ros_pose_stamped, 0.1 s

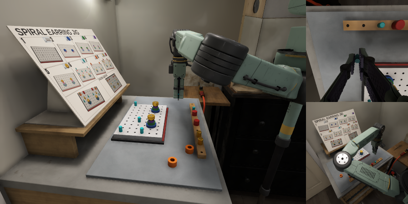R 593 -160 80, -1 0 -100, 0 100 0, 9. Base. Camera 601 588 345, 14 -91 -38, -99 -14 -1
pose: {position: {x: 0.5927, y: -0.1599, z: 0.0804}, orientation: {x: -0.002, y: -1.000, z: 0.002, w: 0.004}}
gripper: {position: 0.0087}
base: {forward: 0.0000, left: 0.0000, turn_left: 0.000}

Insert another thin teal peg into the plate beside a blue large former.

pose: {position: {x: 0.6414, y: -0.1418, z: 0.0805}, orientation: {x: -0.001, y: -1.000, z: 0.001, w: 0.001}}
gripper: {position: 0.0000}
base: {forward: -0.0001, left: 0.0002, turn_left: 0.000}
